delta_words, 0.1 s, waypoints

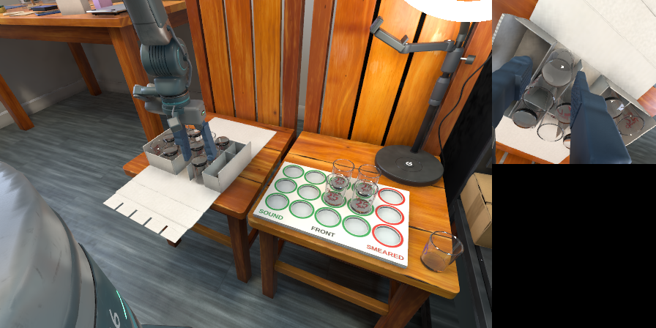R -177 396 555, 0 100 0, -98 0 19, 54. Base. Camera 901, -4 62 78, 100 7 0

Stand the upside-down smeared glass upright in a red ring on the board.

R right 2 down 17 tipaway 0 B500500500
